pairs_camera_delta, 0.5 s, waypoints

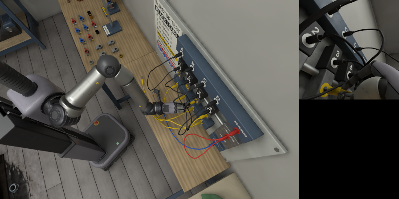R 175 23 794, 99 -7 15, 15 4 -99, 0, tips 11 31 104, 14 45 104, 5 37 60, -8 34 54. Base. Camera 1819, -8 -38 -92

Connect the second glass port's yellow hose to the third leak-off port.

position x=+14 y=-8 z=+3 rotation rx=+0.0 ry=-0.1 rz=-0.3 thumb thumb_x=+4 thumb_y=+22 thumb_z=-10 index index_x=+4 index_y=-20 index_z=-10 middle middle_x=+0 middle_y=+0 middle_z=-5 ring ring_x=+0 ring_y=+0 ring_z=-4
